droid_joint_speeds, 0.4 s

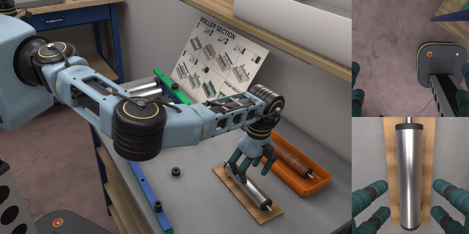R joints 100 112 -106 84 87 -83 6, 250 -664 880, 0 0 -100, 83 -55 0, 51, tips 18 -33 130, 19 34 131, -19 34 131, -19 -33 130. L joints 107 86 -96 136 -81 97 -39, 329 290 993, 0 0 -100, 0 -100 0, 112, tips 19 66 131, 19 -66 131, -19 -66 131, -19 66 131. Torso joints 673. Base. Camera -351 -765 1482, 71 39 -59, 48 -88 0

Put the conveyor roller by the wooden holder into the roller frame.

[-0.04, -0.07, -0.24, -0.07, 0.07, 0.27, -0.01, 0.54, 0.000, 0.000, 0.000, 0.000, 0.000, 0.000, 0.000, 0.000, 0.000, 0.000, 0.000, 0.000, 0.00, 0.00, 0.00, 0.00, 0.00, 0.00, 0.00, 0.00, 0.000, 0.000, 0.000, 0.000, 0.000, 0.000, 0.000, 0.000, 0.000, 0.000, 0.000, 0.000, 0.000, 0.000, 0.000, 0.000]
